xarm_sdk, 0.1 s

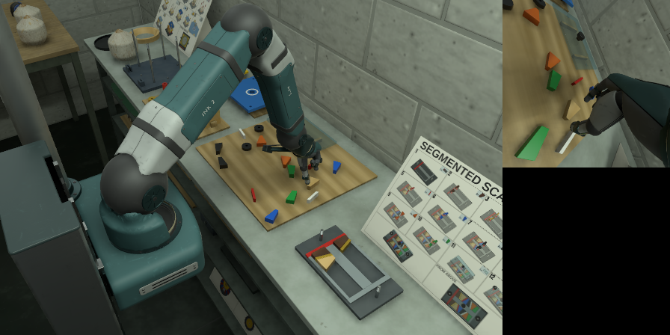R 596 162 64, 9 -17 -98, 86 51 -1, 33, tips 15 14 124, 15 80 125, 6 43 74. Base. Camera -55 -600 939, 38 65 -65, 86 -52 -2
arm.set_servo_cartesian([596.4, 161.9, 63.8, -179.4, 10.8, 120.6])
arm.set_gripper_position(290)
arm.move_thumb(15.0, 13.8, 124.5)
arm.move_index(15.4, 79.5, 125.4)
arm.move_middle(6.3, 43.5, 74.1)
base.move(0.0, 0.0, 0.0)

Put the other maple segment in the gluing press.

arm.set_servo_cartesian([600.8, 167.0, 46.7, -180.0, 10.7, 120.4])
arm.set_gripper_position(284)
arm.move_thumb(15.1, 13.8, 124.5)
arm.move_index(15.5, 79.3, 125.4)
arm.move_middle(6.3, 43.5, 74.2)
